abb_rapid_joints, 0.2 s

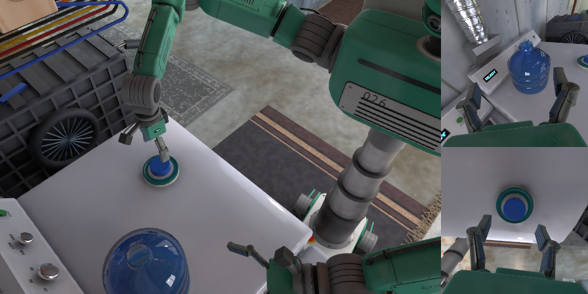R joints 141 69 27 105 -77 -73 -140, 443 -521 120, 0 0 -100, -27 -96 0, 80. L joints 116 -1 40 81 -57 23 8, 654 -133 225, 51 -82 -27, -85 -52 0, 116. Torso joints 418. Base. Camera 811 -36 872, -50 -36 -79, -58 81 0
T_ROB_R: MoveAbsJ [141.4,68.8,26.6,104.9,-77.3,-72.7,-139.8], vmax, fine, tool0;
T_ROB_R: g_MoveTo 79.6;
T_ROB_L: MoveAbsJ [115.7,-1.2,40.2,80.6,-57.0,23.1,8.4], vmax, fine, tool0;
T_ROB_L: g_MoveTo 116.0;
Set_torso [417.9];
Set_base [0.0,0.0,0.0];

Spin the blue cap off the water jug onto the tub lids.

Stop;
